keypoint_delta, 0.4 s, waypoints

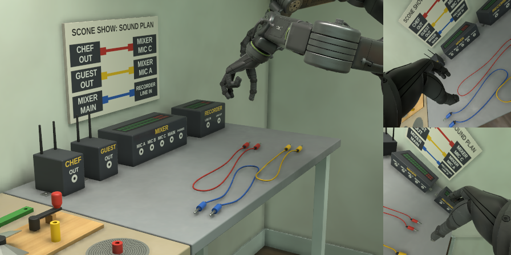R 208 217 1815, 0 100 0, -85 0 52, 81, tips 13 -10 103, 18 89 104, 3 90 105, -11 90 102, -24 88 86. L 126 281 1454, 0 100 0, 86 0 -50, 48, tips 13 -8 105, 20 -67 106, 5 -71 105, -9 -33 56, -18 -33 50. Base. Camera 533, 0 25 97, 100 1 0

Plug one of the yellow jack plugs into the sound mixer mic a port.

R500500500 L565560618484500509518500491t500489500i500509500m500511500r500500500l500500500
